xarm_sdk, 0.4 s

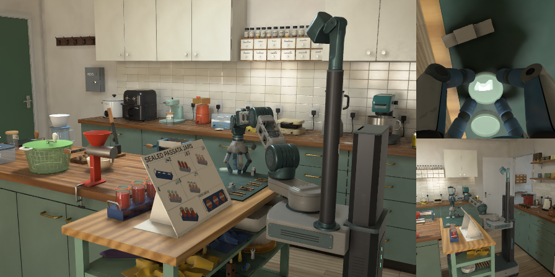R 568 -441 26, 0 0 -100, 76 65 0, 51, tips 0 -35 157, 36 0 157, 0 35 158, -35 0 157. Base. Camera -393 1576 578, 49 -86 -17, -87 -49 1
arm.set_servo_cartesian([567.9, -440.8, 26.0, -179.9, 0.2, 130.7])
arm.set_gripper_position(273)
arm.move_thumb(0.0, -35.4, 157.2)
arm.move_index(35.8, 0.0, 157.5)
arm.move_middle(0.0, 35.1, 157.7)
arm.move_ring(-34.6, 0.0, 157.5)
base.move(0.0, 0.0, 0.0)

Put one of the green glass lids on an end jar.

arm.set_servo_cartesian([564.8, -433.4, 47.7, -180.1, 0.8, 130.6])
arm.set_gripper_position(193)
arm.move_thumb(0.0, -30.7, 155.9)
arm.move_index(28.2, 0.0, 154.8)
arm.move_middle(0.0, 27.0, 155.3)
arm.move_ring(-26.2, 0.0, 154.5)
